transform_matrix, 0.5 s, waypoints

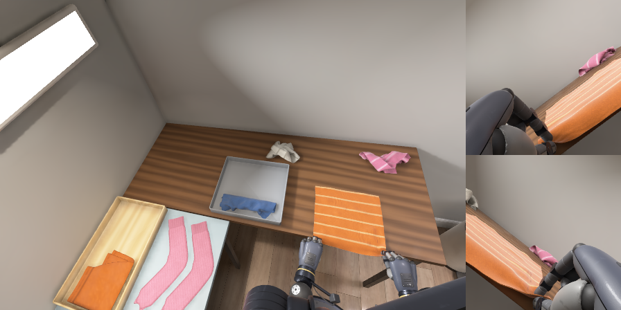R 370 -160 8, 70 10 -71, 70 11 71, 0, tips 13 41 123, 17 51 123, 6 45 63, -10 43 56, -22 42 51. L 378 77 8, 69 -14 -71, -69 14 -71, 0, tips 16 -40 124, 17 -53 125, 6 -45 63, -10 -43 56, -22 -42 51. Base. Camera 54 213 972, 58 24 -78, 21 -97 -14
right matrix: -0.149 0.697 0.701 0.370 0.989 0.108 0.102 -0.160 -0.005 0.708 -0.706 0.008; gripper: 0.000; thumb: 0.013 0.041 0.123; index: 0.017 0.051 0.123; middle: 0.006 0.045 0.063; ring: -0.010 0.043 0.056; little: -0.022 0.042 0.051
left matrix: -0.199 -0.692 0.694 0.378 -0.980 0.141 -0.141 0.077 0.000 -0.709 -0.706 0.008; gripper: 0.000; thumb: 0.016 -0.040 0.124; index: 0.017 -0.053 0.125; middle: 0.006 -0.045 0.063; ring: -0.010 -0.043 0.056; little: -0.022 -0.042 0.051
base: 0.000 0.000 0.000

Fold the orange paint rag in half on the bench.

right matrix: -0.166 0.698 0.697 0.371 0.986 0.109 0.126 -0.160 0.012 0.708 -0.706 0.015; thumb: 0.018 0.067 0.111; index: 0.022 0.028 0.110; little: -0.021 0.042 0.051
left matrix: -0.216 -0.693 0.688 0.379 -0.976 0.145 -0.161 0.077 0.012 -0.706 -0.708 0.015; thumb: 0.019 -0.068 0.110; index: 0.022 -0.026 0.110; ring: -0.011 -0.043 0.056; little: -0.021 -0.042 0.050
